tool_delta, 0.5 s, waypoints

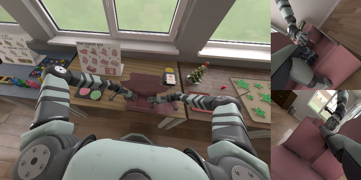R 159 710 293, -44 89 -14, -89 -42 14, 25, tips 48 87 62, 22 120 82, 3 129 86, -16 123 80. L -43 668 325, 19 98 -2, -97 19 16, 60, tips 13 -3 105, 17 -75 105, 3 -75 105, -10 -72 102. Base. Head 7 58. Camera 733, 0 85 53, 100 0 0

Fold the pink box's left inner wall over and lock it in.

R501497505500501501501t500499501i500500500m500500500r501498501 L499508515486501500487t500492500i500506500m500504500r500504500 B500500500
